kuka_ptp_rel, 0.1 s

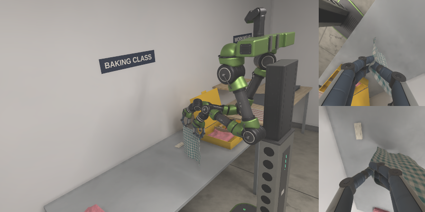R joints -43 16 89 -31 -60 -136, 557 138 289, 24 11 -96, -96 -9 -25, 0, tips 0 -3 145, 12 2 147, -12 6 147. L joints -6 -30 138 -22 -74 -131, 341 216 287, 10 -15 -98, 77 64 -2, 0, tips 0 5 145, 12 -3 147, -12 -2 147. Torso joints 840. Base. Camera -569 1332 1040, 73 -61 -32, -66 -74 -10

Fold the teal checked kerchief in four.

L: GRIP(0.6)
